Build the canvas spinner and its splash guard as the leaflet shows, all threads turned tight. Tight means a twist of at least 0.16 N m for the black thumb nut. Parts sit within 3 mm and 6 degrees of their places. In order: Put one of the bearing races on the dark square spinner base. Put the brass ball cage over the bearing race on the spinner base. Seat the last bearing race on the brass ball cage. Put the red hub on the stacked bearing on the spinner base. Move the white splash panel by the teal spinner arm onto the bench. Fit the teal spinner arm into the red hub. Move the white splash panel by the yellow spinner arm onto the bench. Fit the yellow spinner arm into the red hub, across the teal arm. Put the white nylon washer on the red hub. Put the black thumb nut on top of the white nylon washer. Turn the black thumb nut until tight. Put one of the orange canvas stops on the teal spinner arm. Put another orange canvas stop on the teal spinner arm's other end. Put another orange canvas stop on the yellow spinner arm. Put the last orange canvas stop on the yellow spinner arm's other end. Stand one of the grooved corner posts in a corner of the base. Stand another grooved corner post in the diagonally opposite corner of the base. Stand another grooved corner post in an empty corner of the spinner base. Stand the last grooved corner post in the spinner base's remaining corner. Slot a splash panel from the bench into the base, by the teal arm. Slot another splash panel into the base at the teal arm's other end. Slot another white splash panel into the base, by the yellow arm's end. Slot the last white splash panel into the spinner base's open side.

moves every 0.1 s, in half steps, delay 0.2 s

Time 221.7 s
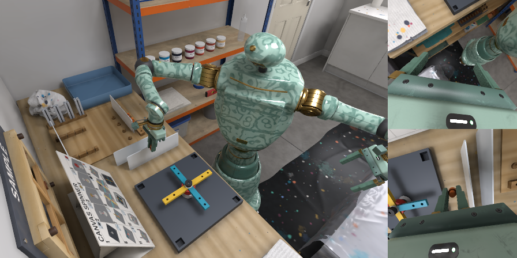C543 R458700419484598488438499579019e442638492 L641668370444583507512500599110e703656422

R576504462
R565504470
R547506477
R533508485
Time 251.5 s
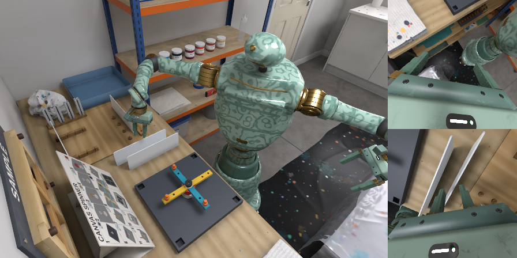C543 R436701447495598480403500525034e447651530 L641668370444583507512500599110e703656422

R448504604502532499500
R448502604503534501500e546528563
R448502604503534501500e546526556
R446502602503532501500e543526545
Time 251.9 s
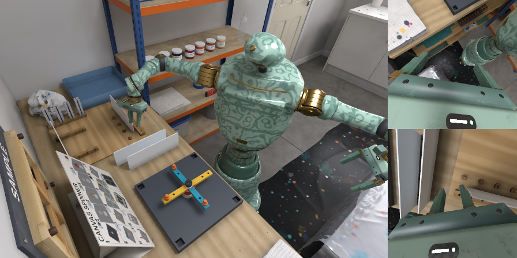C543 R426702466491598481410501544034e455656542 L641668370444583507512500599110e703656422

R446502602501532502500
R448506604501532502500
R451514599502532499500e535516530
R455522589502528499500e529520521
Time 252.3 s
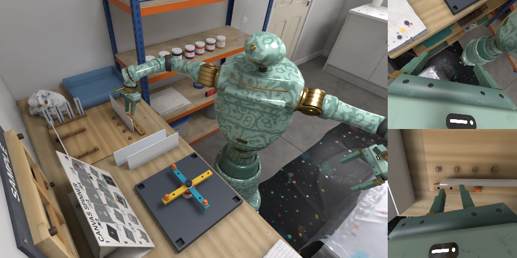C543 R415703488487598484424500564034e464662552 L641668370444583507512500599110e703655423

R466540564501520502500e521520512
R482554537501512502500e517524508
R491552518e510524500
R493538512501504502500
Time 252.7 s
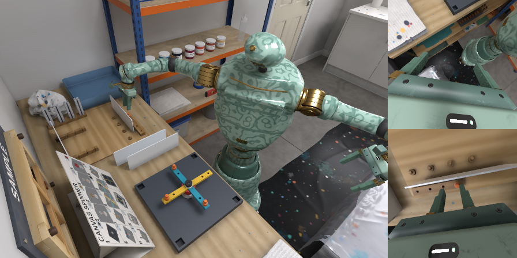C543 R407709504485598487436501577034e470665557 L641668370444583507512500599110e703656422

R497520507
hold
hold
hold
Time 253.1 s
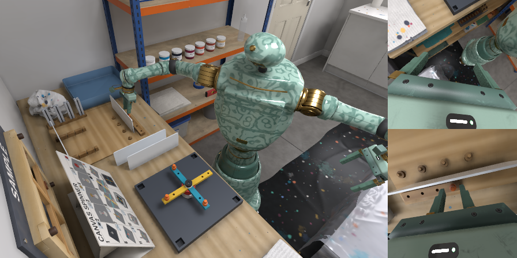C543 R406716506484598488438500578034e472669557 L641668370444583507512500599110e703656422

R500508500
R500518500
R500526500499500498500
R500530500
R500528500e501516494
